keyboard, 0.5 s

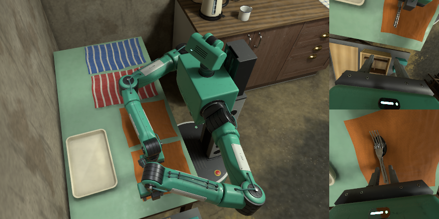R -34 1287 593, 0 100 0, 96 0 29, 26. L -22 1096 383, 0 100 1, 95 0 31, 60. Base. Camera 2139, 2 80 60, 100 -2 0

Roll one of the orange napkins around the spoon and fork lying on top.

R> a21 r41 w25 z14
